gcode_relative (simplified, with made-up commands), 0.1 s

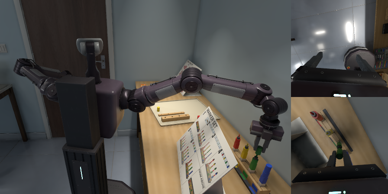R -48 -804 182, 0 0 -100, -29 -96 0, 21. L 404 380 3, 0 0 -100, 0 -100 0, 110. Base. Camera -757 -399 706, 90 14 -41, 17 -99 2

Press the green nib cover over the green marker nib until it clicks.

T1 G91 G1 X0.7 Y-0.2 Z-2.2 A0.0 B0.0 C0.0 S11.7
